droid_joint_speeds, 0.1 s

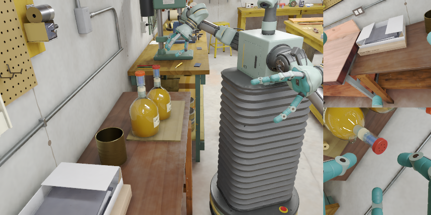R joints 117 51 -79 136 -137 117 -127, 453 -203 394, 68 1 -73, 73 -14 67, 66, tips 0 -41 146, 35 20 147, -35 20 146. L joints -9 57 77 131 -126 102 -111, 344 516 416, 97 -6 -25, -5 -100 7, 142, tips 0 82 147, 71 -41 147, -71 -41 147. Torso joints 343. Base. Camera 788 1138 740, -17 -88 -45, -97 22 -6

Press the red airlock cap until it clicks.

done
